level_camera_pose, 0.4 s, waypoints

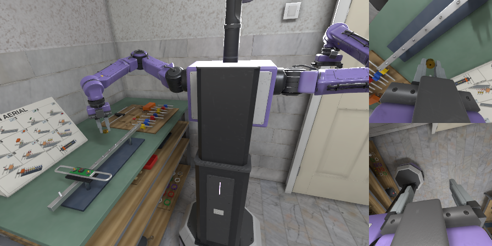R 685 249 897, 0 100 0, 96 0 -28, 94. L -407 391 747, 0 100 1, -89 0 -46, 23. Base. Camera 1315, -2 45 89, 100 5 0
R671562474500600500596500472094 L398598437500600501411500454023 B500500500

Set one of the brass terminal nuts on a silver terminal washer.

L392598391499600500451499413000
